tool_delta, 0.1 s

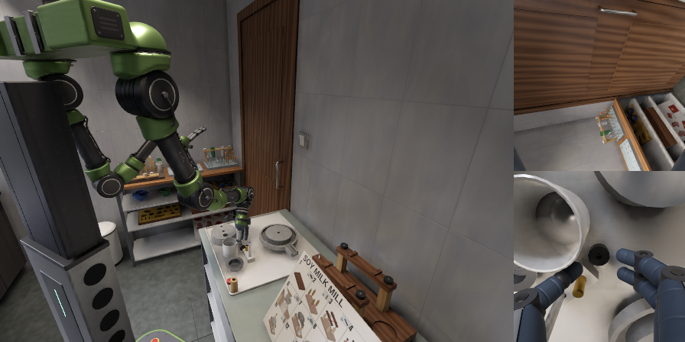R -80 748 989, 0 100 1, 23 -1 97, 37, tips 0 -27 145, 12 27 147, -12 27 147. L -304 344 1258, 66 33 67, -26 94 -21, 126, tips 0 103 127, 12 -102 129, -12 -102 129. Base. Camera 805, 0 36 93, 100 1 0

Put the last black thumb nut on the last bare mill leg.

R499500504t500500500i500500500m500499500 L500500500t500500500i500500500m500500500 B500500500
